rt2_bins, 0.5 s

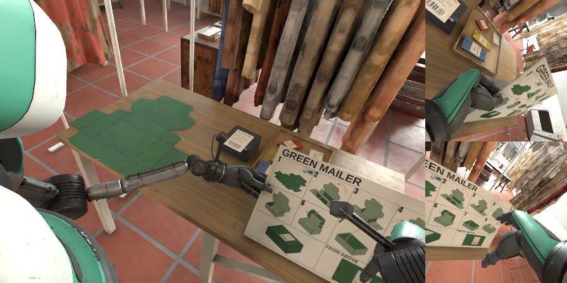R 480 -330 265, 20 -5 -98, 96 -19 20, 96, tips 15 -12 123, 21 106 124, 4 106 125, -13 107 122, -28 104 102. L 558 -56 148, 14 -98 -10, -85 -17 49, 0, tips 16 -36 125, 21 -49 125, 4 -52 123, -13 -49 122, -28 -50 110. Base. Camera 86 -201 714, 59 46 -66, 66 -75 7

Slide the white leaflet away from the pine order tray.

0 128 128 128 128 128 128 0 128 128 128 128 128 128 128 128 128 128 128 128 128 128 128 137 80 128 127 128 128 255 128 128 128 128 128 128 128 128 128 128 128 128 128 128 128 128 128 128
